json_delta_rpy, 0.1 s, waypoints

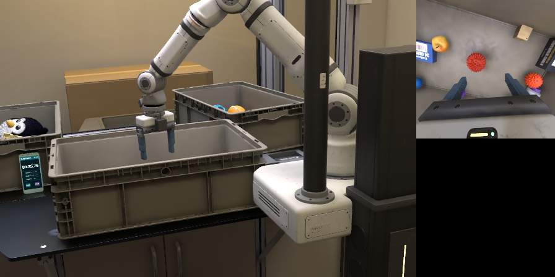R 443 408 159, 0 0 -100, 31 -95 0, 88. Base. Camera -1005 674 626, 92 -27 -28, -30 -95 -5

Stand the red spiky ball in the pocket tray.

{"arm": {"position": {"x": 7.1, "y": 38.6, "z": -38.5}, "rotation": {"roll": 0.0, "pitch": 0.0, "yaw": 0.5}}, "base": {"forward": -0.1, "left": 0.0, "turn_left": 0.0}}
